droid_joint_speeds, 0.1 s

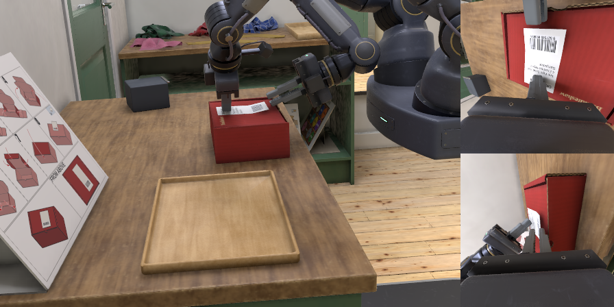R joints -12 69 27 140 34 -105 -119, 404 -35 97, 93 3 -36, -36 -1 -93, 8. L joints -22 50 -12 90 30 41 -7, 513 -22 91, 2 -51 -86, -3 86 -51, 0. Torso joints 490. Base. Camera 540 1277 407, -2 -95 -31, -100 4 -6

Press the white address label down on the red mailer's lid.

[0.53, -1.18, 0.32, 0.49, 0.33, 1.18, -0.30, 0.92, 0.00, 0.01, 0.00, -0.01, 0.00, 0.00, 0.00, 1.00, 0.003, 0.000, 0.000, 0.00]
